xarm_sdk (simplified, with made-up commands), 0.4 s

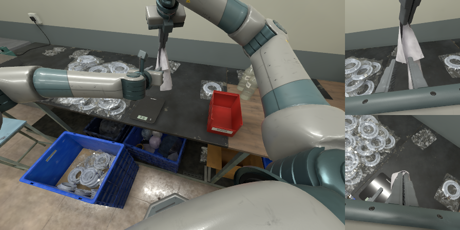R 711 -208 1284, 57 -4 -82, -8 -100 0, 2. L 673 -157 1193, 82 -49 -30, -51 -86 -1, 30. Camera 129 -30 1507, 60 -24 -77, -37 -93 0
right.set_servo_cartesian([711.1, -208.2, 1284.3, -179.7, -35.1, -5.0])
right.set_gripper_position(13)
left.set_servo_cartesian([673.0, -157.3, 1192.7, -179.0, -72.3, -31.8])
left.set_gripper_position(197)

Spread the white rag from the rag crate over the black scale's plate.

right.set_servo_cartesian([710.8, -208.3, 1285.1, -179.7, -35.1, -5.0])
right.set_gripper_position(37)
left.set_servo_cartesian([700.8, -174.0, 1183.2, -178.8, -72.2, -31.9])
